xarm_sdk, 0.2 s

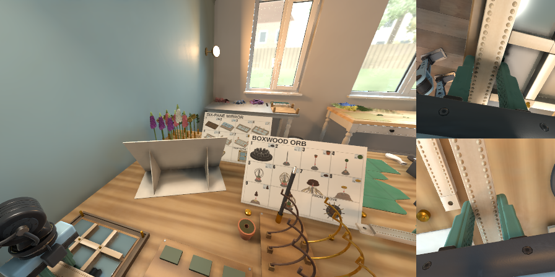R 303 -671 86, 0 0 -100, -86 51 0, 29. L 504 312 29, 0 1 -100, 86 -50 -1, 29. Base. Head -14 26. Camera 221 -23 518, 87 -22 -44, -24 -97 0
right.set_servo_cartesian([303.3, -670.6, 85.8, 180.0, -0.1, -120.4])
right.set_gripper_position(224)
left.set_servo_cartesian([504.2, 311.7, 29.2, -179.6, -0.2, 59.7])
left.set_gripper_position(224)
base.move(0.0, 0.0, 0.0)
head.move(-14.1, 25.9)

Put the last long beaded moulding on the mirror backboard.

right.set_servo_cartesian([305.9, -664.7, 106.8, 182.1, -1.0, -118.9])
right.set_gripper_position(0)
left.set_servo_cartesian([504.2, 311.7, 28.2, -179.6, -0.2, 59.7])
left.set_gripper_position(340)
